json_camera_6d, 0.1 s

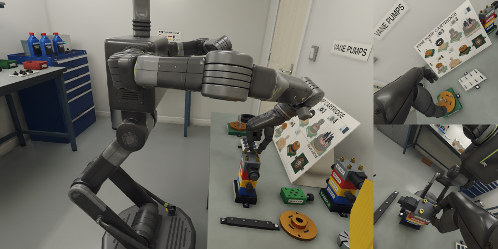R 220 82 713, -4 91 42, -97 -13 21, 0, tips 13 37 124, 17 55 126, 6 46 63, -10 43 56, -22 42 50. L 254 -163 1063, -3 91 41, -99 -8 8, 72, tips 15 -3 125, 23 -90 126, 6 -91 126, -10 -40 66, -22 -39 59. Base. Camera 530, 4 -91 -41
{"right": {"position": [0.220, 0.082, 0.713], "rotation": [-0.244, 0.395, -0.886, -0.969, -0.134, 0.207], "gripper": 0.000, "thumb": [0.013, 0.037, 0.124], "index": [0.017, 0.055, 0.126], "middle": [0.006, 0.046, 0.063], "ring": [-0.010, 0.043, 0.056], "little": [-0.022, 0.042, 0.050]}, "left": {"position": [0.254, -0.163, 1.063], "rotation": [-0.109, 0.408, -0.907, -0.993, -0.076, 0.085], "gripper": 0.072, "thumb": [0.015, -0.003, 0.125], "index": [0.023, -0.090, 0.126], "middle": [0.006, -0.091, 0.126], "ring": [-0.010, -0.040, 0.066], "little": [-0.022, -0.039, 0.059]}, "base": [0.000, 0.000, 0.000]}

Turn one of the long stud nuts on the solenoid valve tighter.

{"right": {"position": [0.222, 0.082, 0.713], "rotation": [-0.246, 0.396, -0.885, -0.969, -0.133, 0.210], "gripper": 0.000, "thumb": [0.026, 0.067, 0.109], "index": [0.023, 0.024, 0.109], "middle": [0.006, 0.045, 0.063], "ring": [-0.010, 0.044, 0.056], "little": [-0.022, 0.042, 0.050]}, "left": {"position": [0.254, -0.163, 1.063], "rotation": [-0.109, 0.408, -0.906, -0.993, -0.076, 0.085], "gripper": 0.073, "thumb": [0.015, -0.002, 0.125], "index": [0.023, -0.091, 0.126], "middle": [0.006, -0.091, 0.126], "ring": [-0.010, -0.040, 0.066], "little": [-0.021, -0.039, 0.059]}, "base": [0.000, 0.000, 0.000]}
